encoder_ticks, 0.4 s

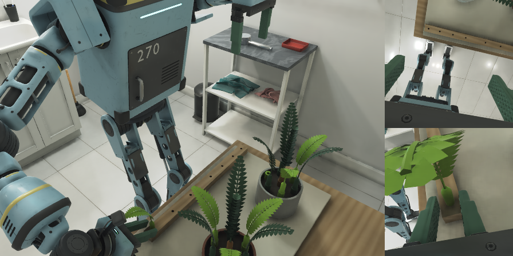R joints 37 66 -50 75 138 -70 -109, 396 -375 55, 9 86 -50, 100 -10 1, 27. L joints 115 1 -68 72 98 -115 75, 431 -28 455, 0 0 -100, 0 -100 0, 110. Torso joints 508. Base. Camera 770 -639 730, -51 60 -62, 76 65 0
2465,2794,1475,2896,3623,1255,813,27,3356,2062,1271,2862,3169,738,2903,110,508,0,0,2048

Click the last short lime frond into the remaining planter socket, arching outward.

2463,2788,1475,2918,3614,1277,830,27,3356,2062,1271,2862,3169,738,2903,110,508,0,0,2048
